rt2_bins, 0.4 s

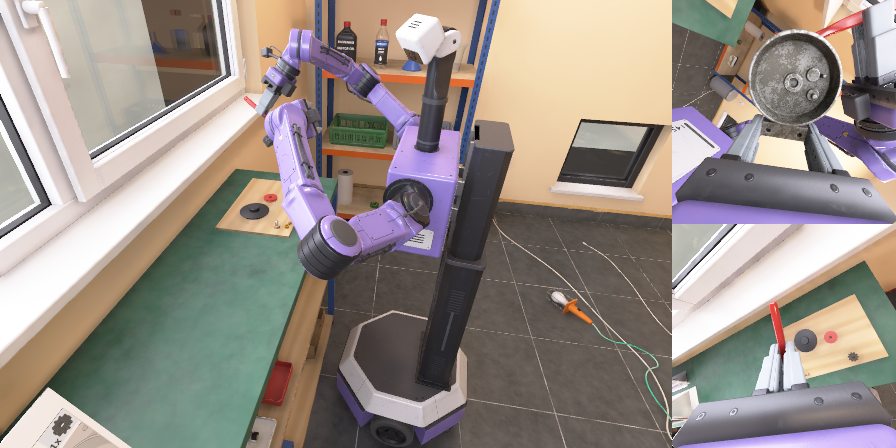R 531 16 1169, 52 23 -82, -8 -95 -32, 8. L 366 50 1173, 5 -96 -26, 45 -21 87, 57. Base. Camera 19 1017 1528, 22 -79 -57, -96 -28 2

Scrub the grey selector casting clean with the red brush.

0 120 129 125 128 128 128 255 128 128 128 128 128 128 127 128 128 128
